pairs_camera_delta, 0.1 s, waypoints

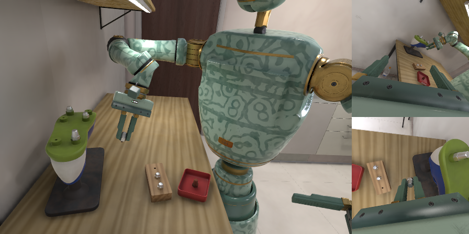R -155 55 604, -29 96 7, -89 -24 -38, 17. L 211 193 333, -94 -7 32, 27 -71 65, 110. Base. Camera 497, 8 -91 -41

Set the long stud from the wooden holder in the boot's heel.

R: position x=-20 y=-18 z=-21 rotation rx=+2.2 ry=-10.5 rz=+0.8 grip=-6 | L: position x=-1 y=+0 z=+0 | base forward=+0 left=+0 turn_left=+0.0
